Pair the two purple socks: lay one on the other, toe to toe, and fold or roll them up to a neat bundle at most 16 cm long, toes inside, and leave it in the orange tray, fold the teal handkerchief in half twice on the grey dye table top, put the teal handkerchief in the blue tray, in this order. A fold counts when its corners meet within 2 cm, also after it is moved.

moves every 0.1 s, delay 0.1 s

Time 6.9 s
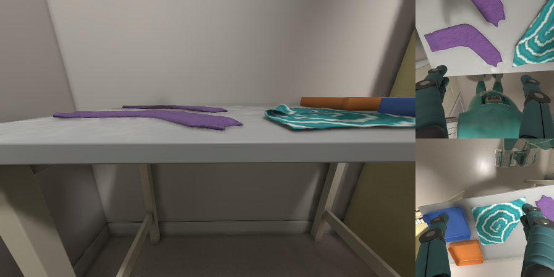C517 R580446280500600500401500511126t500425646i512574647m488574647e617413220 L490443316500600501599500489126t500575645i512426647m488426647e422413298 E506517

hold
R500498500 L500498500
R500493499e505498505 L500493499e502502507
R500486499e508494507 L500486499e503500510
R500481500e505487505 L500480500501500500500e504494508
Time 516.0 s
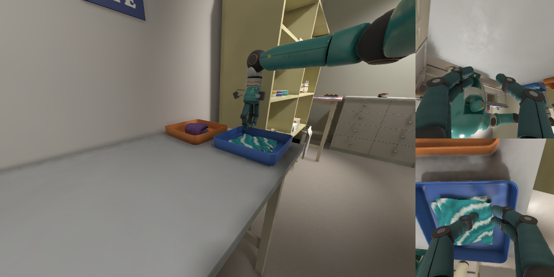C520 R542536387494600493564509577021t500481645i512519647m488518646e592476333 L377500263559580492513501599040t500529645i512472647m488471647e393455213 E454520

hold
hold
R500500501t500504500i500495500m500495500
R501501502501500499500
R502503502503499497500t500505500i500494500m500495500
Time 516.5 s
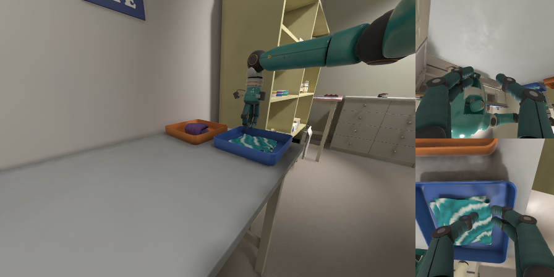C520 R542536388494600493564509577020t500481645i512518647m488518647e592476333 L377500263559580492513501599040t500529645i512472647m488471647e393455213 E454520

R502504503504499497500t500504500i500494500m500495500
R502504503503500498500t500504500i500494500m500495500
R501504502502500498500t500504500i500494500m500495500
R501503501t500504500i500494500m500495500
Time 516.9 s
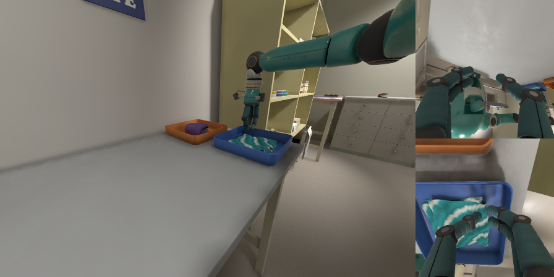C520 R543538389498600497563503577008t500487645i512511647m488512647e592476333 L377500263559580492513501599040t500529645i512472647m488471647e393455213 E454520

R501503501t500504500i500495500m500495500
R501503501t500504500m500495500
R501503501t500504500
R500502501t500502499i500497499m500498499
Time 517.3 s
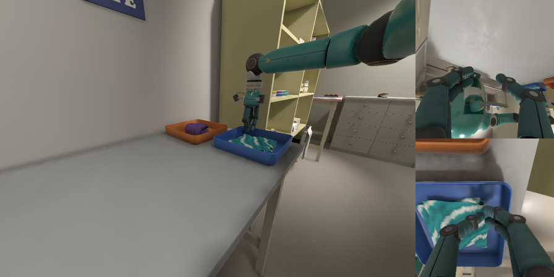C520 R544539389499600498563502578000t500492645i512505647m488506647e592476333 L377500263559580492513501599040t500529645i512472647m488471647e393455213 E454520

R500502501t500505498i500495498m500495498
Rt500509496i500492496m500493497
Rm500493497
Rt500502499i500498499m500499499
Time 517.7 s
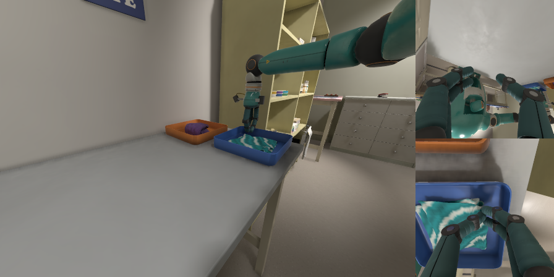C520 R544540390499600498563502578000t500495645i512503646m488503646e592477333 L377500263559580492513501599040t500529645i512472647m488471647e393455213 E454520

Rt500501500i500499500m500499500
Rt500501500m500499500
R500501499
hold
R499502498501500500500t500501499i500499499
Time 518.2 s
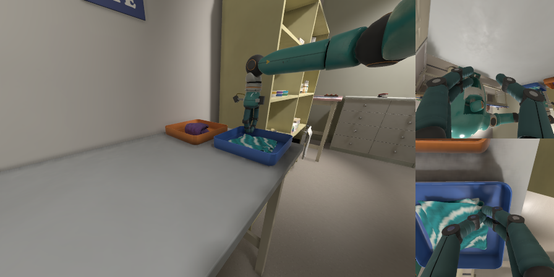C520 R544540389499600498563502578000t500494645i512503647m488504646e592477333 L377500263559580492513501599040t500529645i512472647m488471647e393455213 E454520

R498503498
R498504497
R497504496t500502499i500498499
R497504496499499501500
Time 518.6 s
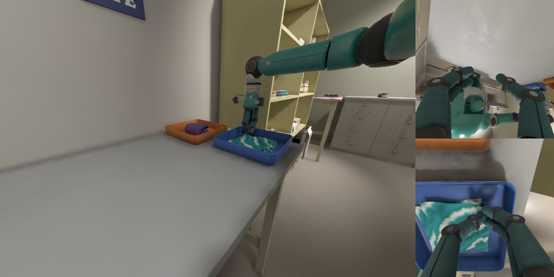C520 R543541388499600499563501578000t500494645i512503646m488503646e592477332 L377500263559580492513501599040t500529645i512472647m488471647e393455213 E454520

R498504497498499502500
R498504498496500503500t500505498i500494498m500496498
R498504498496500503500t500509496i500491497m500493497
R498504498497500503500t500508496
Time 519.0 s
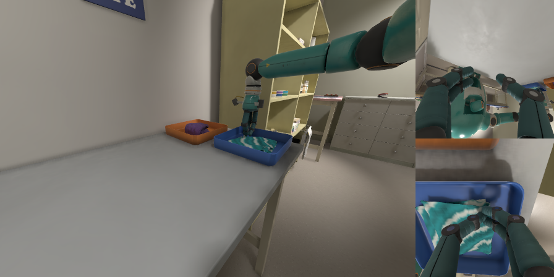C520 R542543387496600495563507578000t500495645i512502646m488503646e592479332 L377500263559580492513501599040t500529645i512472647m488471647e393455213 E454520

R498504498498500502500
R499505498
R499505499
R500504499
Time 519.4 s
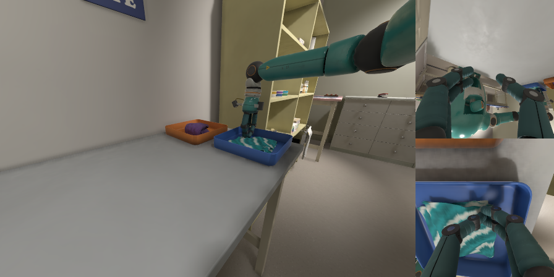C520 R541545386493600493562510578000t500495644i512501646m488502646e592480332 L377500263559580492513501599040t500529645i512472647m488471647e393455213 E454520

R500503499
R500504500
R500504500
R500505499
hold
R500500500500500500500
